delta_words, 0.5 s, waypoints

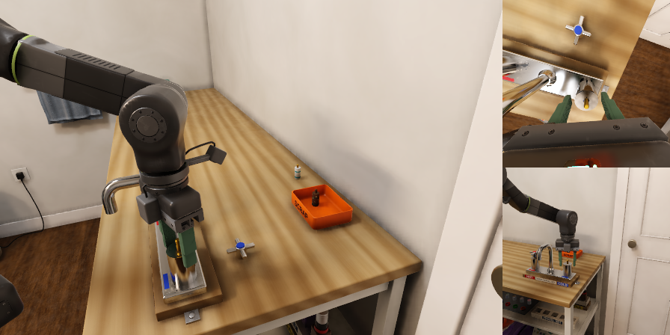R -135 343 412, 0 100 0, 66 0 -76, 56. Camera 1262, -2 44 90, 100 5 0

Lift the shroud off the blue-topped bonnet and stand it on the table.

R down 6 tipaway 0 close 18
